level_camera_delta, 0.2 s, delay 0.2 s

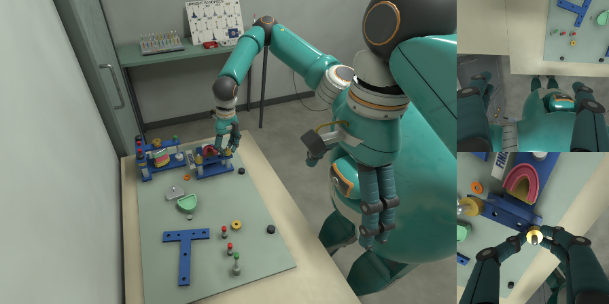R -19 599 691, 0 100 0, 67 0 74, 19, tips 0 -17 145, 12 19 146, -12 18 147. L 155 301 248, 0 100 0, -30 0 95, 126, tips 0 75 145, 12 -74 147, -12 -74 147. Base. Camera 707, -2 66 75, 100 2 0

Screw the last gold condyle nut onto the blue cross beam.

R498500501500561500485t500510496i500490497m500489496 L500500500 B500500500
